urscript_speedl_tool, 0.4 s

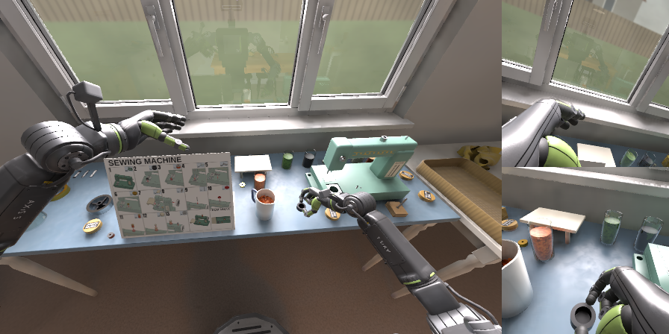R 198 579 399, -50 86 -1, -2 0 100, 17, tips 17 24 107, 18 68 108, 6 45 62, -10 42 56, -22 42 51. L -177 240 392, 79 51 34, 32 12 -94, 96, tips 15 12 123, 21 -106 124, 4 -106 125, -13 -107 122, -28 -104 102. Base. Camera 637, 0 68 74, 100 0 0

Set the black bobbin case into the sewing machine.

speedl(in_tool([-0.154, 0.090, -0.164, -0.27, 0.00, 0.46]), a=5) # right
rq_move(250) # right
set_thumb([0.000, 0.000, 0.000]) # right
set_index([0.000, 0.000, 0.000]) # right
set_middle([0.000, 0.000, 0.000]) # right
set_ring([0.000, 0.000, 0.000]) # right
set_little([0.000, 0.000, 0.000]) # right
speedl(in_tool([0.001, 0.000, 0.001, 0.00, 0.00, 0.00]), a=5) # left
rq_move(0) # left
set_thumb([0.000, 0.000, 0.000]) # left
set_index([0.000, 0.000, 0.000]) # left
set_middle([0.000, 0.000, 0.000]) # left
set_ring([0.000, 0.000, 0.000]) # left
set_little([0.000, 0.000, 0.000]) # left
set_base([0.000, 0.000, 0.000])
